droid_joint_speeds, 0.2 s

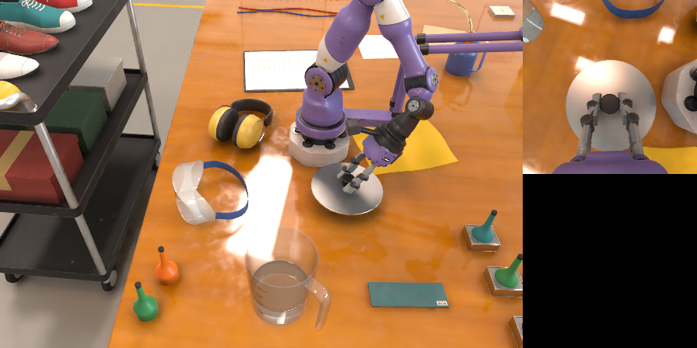R joints -60 13 136 40 49 -75, 176 59 65, 18 -55 -82, -95 -31 1, 26. Camera 874 -54 762, -71 -7 -70, -10 100 0

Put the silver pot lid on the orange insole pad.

[0.02, 0.21, 0.05, -0.17, -0.22, 0.22, 0.80]
